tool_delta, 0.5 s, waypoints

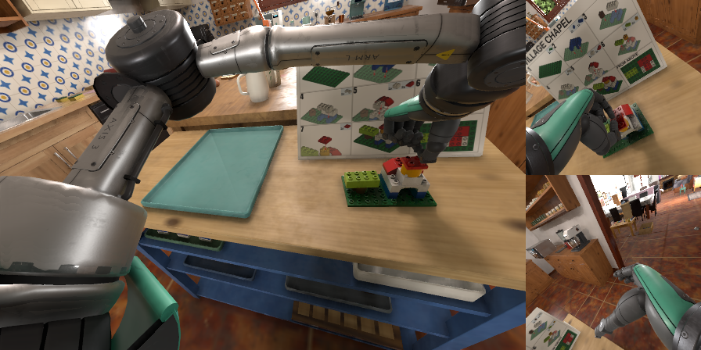R 452 -78 -18, 9 54 84, 99 1 -11, 96, tips 15 -12 123, 21 106 124, 4 106 125, -13 107 122, -28 104 102. L 232 245 286, 5 100 -1, -15 -1 -99, 0, tips 18 -38 106, 18 -57 108, 6 -44 74, -10 -40 66, -21 -39 59. Base. Head 38 25. Camera 346, -12 63 77, 98 19 0

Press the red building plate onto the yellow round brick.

R500500500500500500500 L465485444500519502510t499509500i499493500m500500500r500500500l500500500 B500500500
